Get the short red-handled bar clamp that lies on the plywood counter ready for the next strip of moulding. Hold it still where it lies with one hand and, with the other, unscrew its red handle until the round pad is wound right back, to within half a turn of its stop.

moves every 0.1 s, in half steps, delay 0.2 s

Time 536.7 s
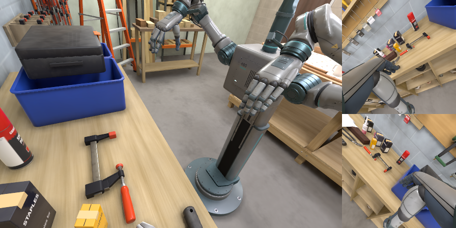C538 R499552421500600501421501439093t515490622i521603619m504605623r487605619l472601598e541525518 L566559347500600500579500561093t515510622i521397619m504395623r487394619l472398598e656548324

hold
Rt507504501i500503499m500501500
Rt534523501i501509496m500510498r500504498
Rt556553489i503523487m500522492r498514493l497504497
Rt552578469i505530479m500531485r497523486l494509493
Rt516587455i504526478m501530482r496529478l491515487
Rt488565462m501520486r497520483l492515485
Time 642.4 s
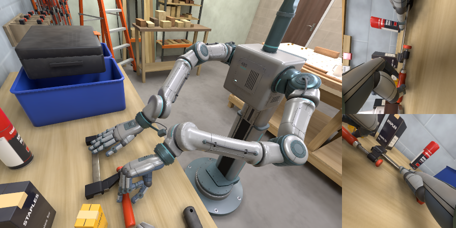C538 R465625347479597491411477460026t555604575i527641591m504650597r482642592l460621580e534558436 L482615300481572434596527502004t517466620i515428623m507467577r492471570l483469561e601597333

L498504499501500496500t505467480i508540482m500502496r500501496
L497502498508500481500i508540482m500502496r500501496l501500496
L493500495515500464500t504468481i508541482m500501496r500501496l501500496
L491500492521498452500m501501496r500501496
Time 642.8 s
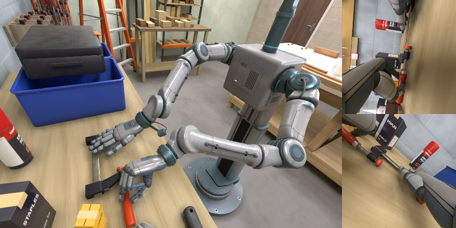C538 R464625347479597491411477460026t555604575i527641591m504650597r482642592l460621580e534558436 L482615300478570432595531501000t517463620i515433622m506466581r492470573l483469565e602599334

L490500490523498445500t503469481m500501496r500501496l501500496
L493502493522500450500t503470482m500501496r500501496l501500496
L495504494519500462500t503471483i508541482m500501496r500501496
Rm499493508 L497504493513500470500t502480490i505528491m500500498r500500498l500500499
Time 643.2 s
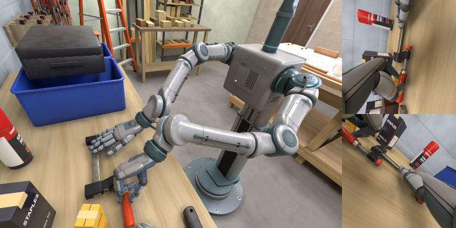C538 R464625347479597491411477460026t555604575i527641591m505650597r482642592l460621580e534558436 L481614300503582443600498504000t517462620i515432623m507467577r492471569l483469560e588586338

L501506496t500495498i501507499m500500501r500500501l500500502
L502508497501498498500t500502500i499499500m500499503r500499502
L504510498495500511500t499502500i498498500l500500502
L506508499491500520500
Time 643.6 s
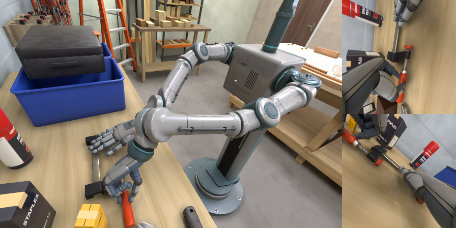C538 R464625347479597491411477460027t555604575i527641591m505650597r482642592l460621580e534558436 L481614300521585451597477502000t517462620i517431623m507468574r492472567l483469558e575573348

L506506499487500530500
Rm499492507 L506506502480500542500i500502500
L507506505478502553500
Rm500493507 L505506506479502551500
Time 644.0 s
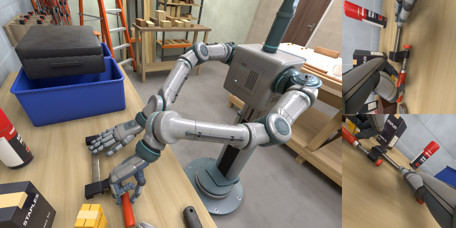C538 R464625347479597491411477460027t555604575i527641591m504650597r482642592l460621580e534558436 L481615300509583446600492504002t516464620i515428623m507467576r492471569l483469559e585583339

Rm500492508 L504504508483502542500t500498500i502512499m499497510r499498508l499499511e554562496
Rm500492508 L501502506489502524500t501483493i504528493m500498507r500499505l500499508e527542507
Lt504470484i507541484m500500501r500499500l500500503
Lt504466480i508542482m500502496r500501496l501501496
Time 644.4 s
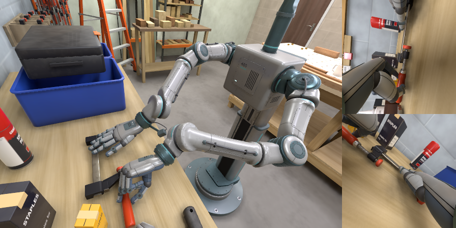C538 R464625347479597491411477460026t555604575i527641591m504650596r482642592l460621580e534558436 L482615300481572434596528502002t516464620i515429623m507466578r492471571l483469561e601597333

Rm500493507 L498504499502500497500t504465479m500502496r500501496
Rm500492508 L496502495509500480500m500501496r500501496l501500496
Rm500492509 L493500493516500463500t504466480m500501496r500501496l501500497
L491500492521500452500t502470483i507538485m500501496r500501496l501500497
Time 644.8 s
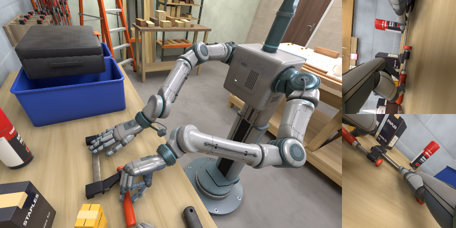C538 R464625347479597491411477460026t555604575i527641591m504649597r482642592l460621580e534558436 L482615300479571433595530502000t517463620i515434623m507467580r492471572l483469563e601599334

L492500490524500444500t502472485i506534487m500501496r500501496l500500497
Rm499492509 L494500491521500452500t501474486i506533488m500501496r500500496
L495502494516498463500t501477488i506532489m500500496r500500496
Rm499492509 L497504493511498474500t500486494i503519496m500500499r500500499
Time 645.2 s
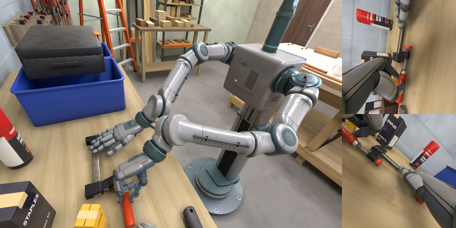C538 R464625347479597491411477460026t555604575i527641591m505650597r482642592l460621580e534558436 L481614300505583444600497503000t517462620i515432623m507468575r492472568l483469559e587585338

Rm499493508 Lt500499500i500502500m500500502r500500502l500500501
L502506497502500497500t500502500i500498500
Lt500504500i500497500
L501506496
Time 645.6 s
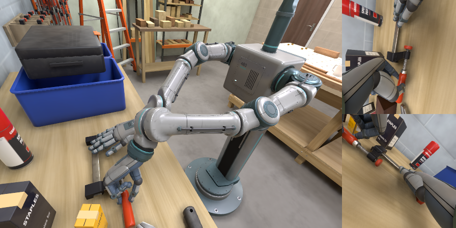C538 R464625347479597491411477460026t555604575i527641591m505650597r482642592l460621580e534558436 L481614300521585451597477502000t517463620i515431623m507468573r492472566l483469557e575573349

Lt500502500
hold
hold
L497498501498500503500t500502500i501500500
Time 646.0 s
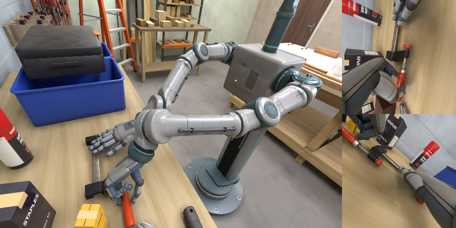C538 R465625347479597491411477460027t555604575i527641591m504650597r482642592l460621580e534558436 L481615300521585452597477502003t517466620i515427623m507468575r492472568l483469558e575573349

R502506501 L498494503494500508500
R503496502 L501490506491500516500i500499500
R506484502m500492508 L503486509491500523500t500511501i500493500m500499503r500500503l500500503
R512464504 L507480517489502526500t499523502i500482499m500500505l500500505
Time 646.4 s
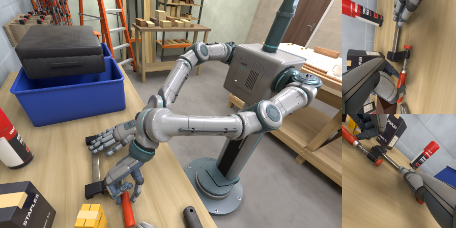C538 R464625347479597491411477460027t555604575i527641591m504650597r482642592l460621580e534558436 L481614300519585450598480503005t517467620i515427623m507468575r492472568l483469558e578575346

R520446506m500495505 L512470521488502528500t499522502i500487499m499497509r499498507l500499509
R534440511m500504497e497442525 L521456522488500528500t499515501m499497508r499497506l500499508
R550446512m500507493e501438527 L530444523490500525500t499506500m500497506
R555456511m500507493 L537442521493500517500m500498504r500499503
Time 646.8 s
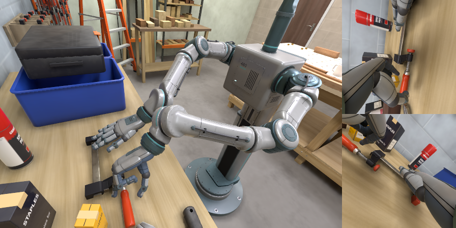C538 R467618347480598491411478460023t555604575i527641591m504642605r482642592l460621580e534551438 L482609303503582443600499503031t516486622i515413623m507467580r492471572l483469563e590584336

R556466510 L540442520494500513500l500499502
R543480508m500502497 L535454517l500499502
R528488505m500501499 L526466511l500499502
R513498502503500499500 L513480506
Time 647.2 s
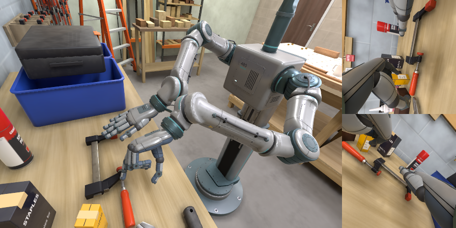C538 R478608350480598491411478460026t555604575i527641591m504649598r482642592l460621580e535538443 L489596307491578438599515503038t515492622i515413622m506464586r491469578l482468568e601585328

R504506501
L499498502504500498500l500500501
L499498502
hold
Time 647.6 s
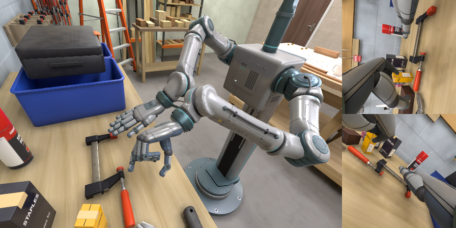C538 R482606351483598491411480460027t555604575i527641591m504650597r482642592l460621580e536534445 L493592308489576436599516502039t515492622i515413622m506464587r491469578l482468570e604584327

hold
hold
hold
hold
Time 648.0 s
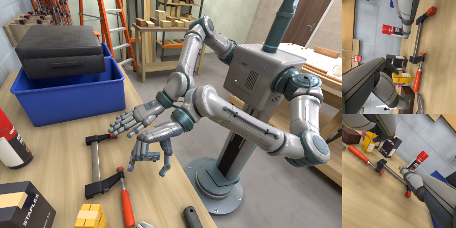C538 R483606351483598491410481460027t555604575i527641591m504650597r482642592l460621580e536534445 L492592308488576436599517502039t515492622i515413622m506464587r491469578l482468570e604585326

hold
hold
hold
hold
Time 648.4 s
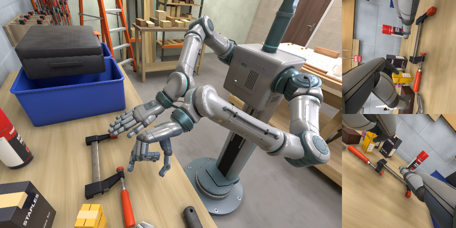C538 R483606351483598491410481460027t555604575i527641591m504650597r482642592l460621580e536534445 L492592308488576436599517502039t515492622i515413622m506464587r491469578l482468570e604585326

hold
hold
hold
hold
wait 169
done
